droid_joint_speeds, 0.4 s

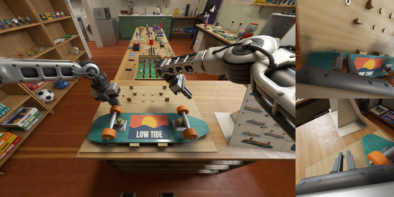R joints 96 6 -128 57 -86 108 153, 502 -222 112, -23 -73 -64, -95 31 0, 12. L joints 99 45 -113 100 -77 61 49, 453 159 89, 0 -26 -97, 0 -97 26, 12. Torso joints 455. Base. Head 0 45. Camera 121 0 471, 71 0 -71, 0 -100 0

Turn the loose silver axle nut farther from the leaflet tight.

[0.00, 0.00, 0.00, 0.00, 0.00, 0.00, 0.00, 1.00, -0.13, 0.16, 0.10, -0.03, 0.20, -0.14, -0.28, 1.00, 0.000, 0.000, 0.000, 0.000, 0.00, 0.00]
